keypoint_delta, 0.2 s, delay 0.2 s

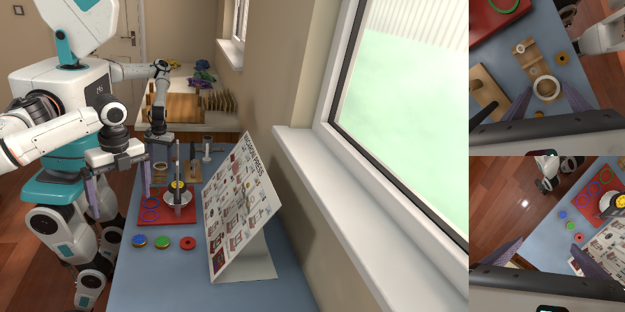R -252 519 625, 0 100 0, 73 0 68, 128. L -286 763 1216, 0 100 0, -98 0 20, 79. Base. Camera 786, 4 49 87, 100 -9 0

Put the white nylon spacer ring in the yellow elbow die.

R500500500 L501500499520499498477501506 B500500500
